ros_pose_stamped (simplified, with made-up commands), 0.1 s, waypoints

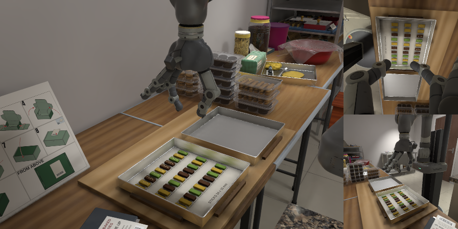R 443 307 265, 0 0 -100, 99 14 0, 45, tips 0 -35 176, 30 124 158, 0 33 178, -30 123 159. Camera -60 897 608, 63 -65 -43, -72 -69 -1
pose: {position: {x: 0.4430, y: 0.3067, z: 0.2651}, orientation: {x: 0.655, y: 0.756, z: -0.001, w: 0.000}}
gripper: {position: 0.0453}
thumb: {thumb_x: 0.0000, thumb_y: -0.0354, thumb_z: 0.1760}
index: {index_x: 0.0303, index_y: 0.1238, index_z: 0.1578}
middle: {middle_x: 0.0000, middle_y: 0.0332, middle_z: 0.1782}
ring: {ring_x: -0.0303, ring_y: 0.1228, ring_z: 0.1587}

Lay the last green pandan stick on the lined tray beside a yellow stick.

finished: true
